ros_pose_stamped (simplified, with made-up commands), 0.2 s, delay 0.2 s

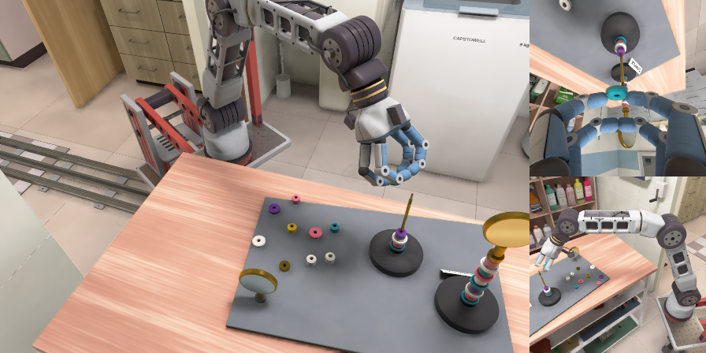R 1023 -60 1088, 62 -5 -78, 8 100 0, 22, tips 18 -20 131, 18 19 132, -18 6 126, -18 -6 126. Base. Camera 1261 -529 1607, -57 41 -71, 64 76 -7
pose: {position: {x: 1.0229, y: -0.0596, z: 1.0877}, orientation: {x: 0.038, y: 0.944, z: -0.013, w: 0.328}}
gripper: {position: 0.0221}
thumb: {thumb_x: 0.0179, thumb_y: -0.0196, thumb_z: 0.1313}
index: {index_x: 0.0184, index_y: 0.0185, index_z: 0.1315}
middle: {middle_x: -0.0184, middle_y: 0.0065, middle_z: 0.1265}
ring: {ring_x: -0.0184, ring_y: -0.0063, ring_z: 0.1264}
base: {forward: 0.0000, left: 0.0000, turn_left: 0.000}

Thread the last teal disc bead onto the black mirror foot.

pose: {position: {x: 1.0591, y: -0.0514, z: 1.0916}, orientation: {x: 0.030, y: 0.944, z: -0.010, w: 0.329}}
gripper: {position: 0.0076}
thumb: {thumb_x: 0.0181, thumb_y: -0.0096, thumb_z: 0.1254}
index: {index_x: 0.0184, index_y: 0.0026, index_z: 0.1234}
middle: {middle_x: -0.0184, middle_y: 0.0026, middle_z: 0.1243}
ring: {ring_x: -0.0184, ring_y: -0.0025, ring_z: 0.1242}
base: {forward: -0.0001, left: -0.0001, turn_left: 0.000}
